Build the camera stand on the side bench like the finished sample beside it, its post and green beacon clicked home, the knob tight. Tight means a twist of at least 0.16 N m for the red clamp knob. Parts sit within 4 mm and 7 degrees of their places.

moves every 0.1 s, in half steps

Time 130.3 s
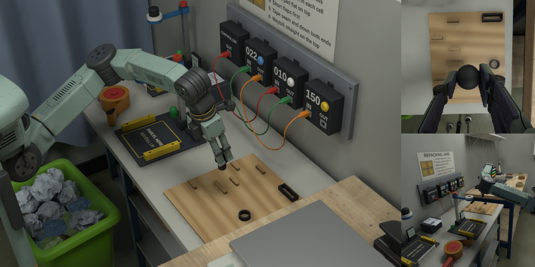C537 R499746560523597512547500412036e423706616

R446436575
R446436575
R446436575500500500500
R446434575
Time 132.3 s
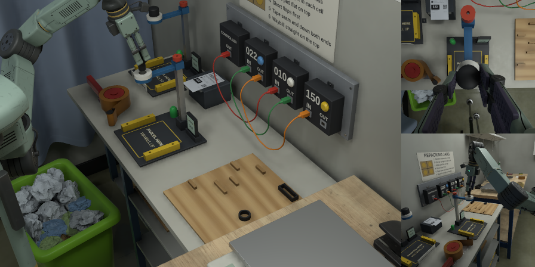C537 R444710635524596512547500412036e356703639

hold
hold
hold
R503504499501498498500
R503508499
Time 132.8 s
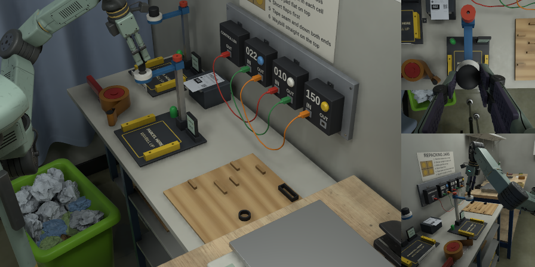C537 R444711635524596513547500412036e356703639

R500510500
R500510500
R500510500
R500510500
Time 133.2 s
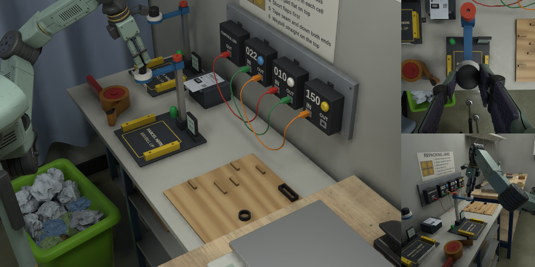C537 R444713635524596513547500412036e355704640

R500510500
R500510500
R500510500e492500499
R500512500e487494495
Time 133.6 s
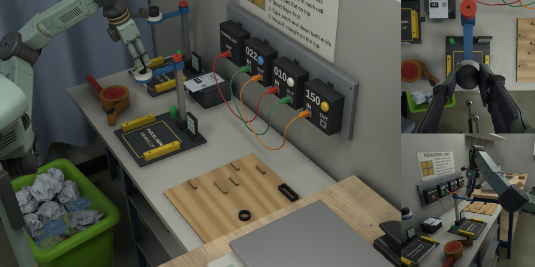C537 R445715635524596513547500412036e354705640

R498512499e485492495
R500510500e485490495
R500508500e489494496
R500510500
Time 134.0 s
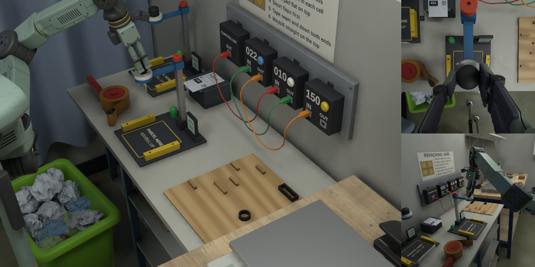C537 R444718635524596513548500412036e352703639

R500512500
R500512500
R500510500
R500508500
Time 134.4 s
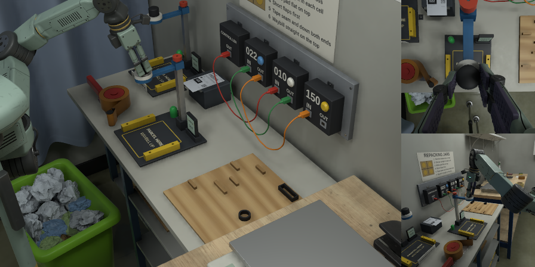C537 R444720635524596513547500412036e351704639

R500506500
hold
R500504500
hold
R500500500
hold
hold
hold
R500500500
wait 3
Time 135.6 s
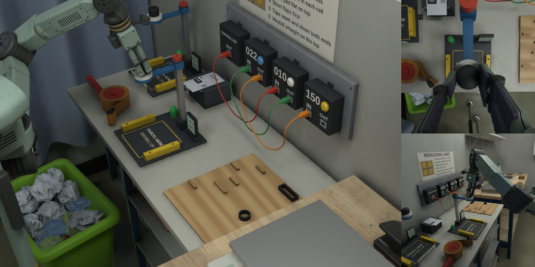C537 R444720635524596513547500412036e351704639

R500500500500500500512
hold
hold
hold
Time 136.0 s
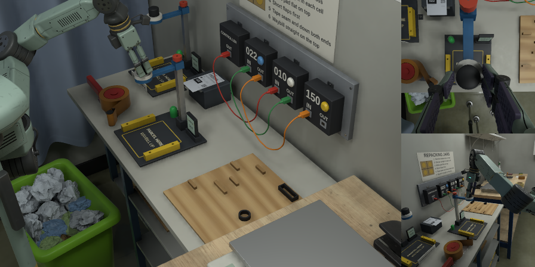C537 R444720635524596513547500412048e351704639

hold
R500494500
R500482500
R503468492501500498500
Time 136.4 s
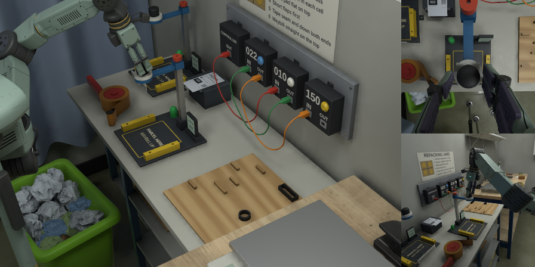C537 R444718635524596513547500412048e351703639

R507456479
R516462455504500495500
R525478428505500491500
R531494411505500491500
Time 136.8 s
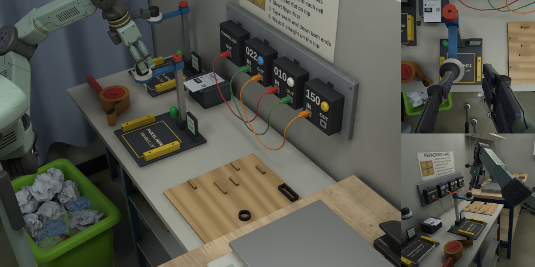C537 R448712626528595515548500412048e354698636

R534498404506500489500
R533502406506500489500
R532502409504502489500e547494498
R526502426503502492500e555510506
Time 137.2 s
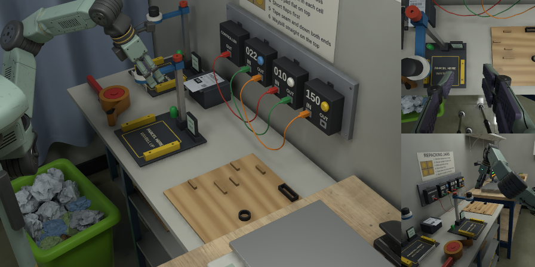C537 R455711606535592519547501412048e361693634

R517502451500500494500e539506503
R509500474
hold
hold
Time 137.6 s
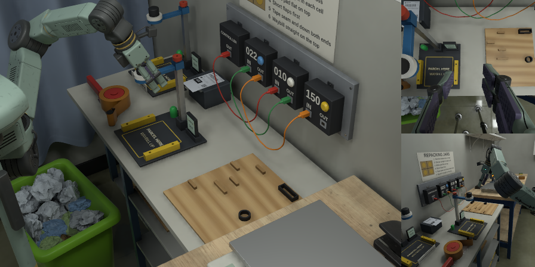C537 R457712599537591520548500412048e367693634

hold
hold
R500500500
hold
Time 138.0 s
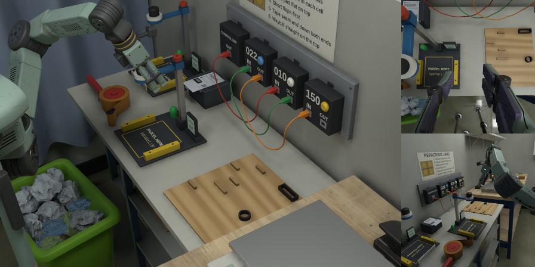C537 R457712599537591520547499412048e367693634

hold
hold
hold
hold
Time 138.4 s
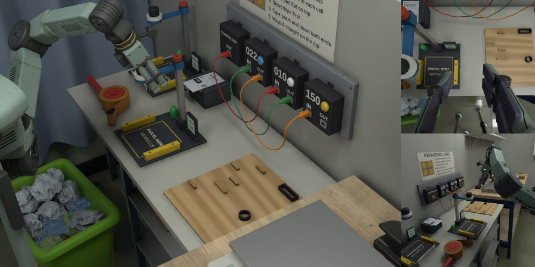C537 R457712599537591520547499412048e367694634

done
